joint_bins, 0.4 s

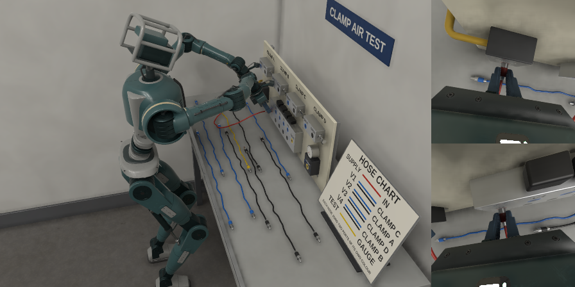R joints 96 -10 -106 57 -104 69 -107, 590 103 108, 48 -1 -88, 0 -100 1, 14. L joints 106 51 -120 93 -102 52 -132, 587 297 101, 47 0 -88, -1 -100 0, 13. Torso joints 365. Base. Camera -53 -1673 1228, 17 80 -58, 97 -23 -4

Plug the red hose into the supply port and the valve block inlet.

128 129 128 131 128 128 130 0 127 127 129 126 130 128 126 0 128 128 128 128
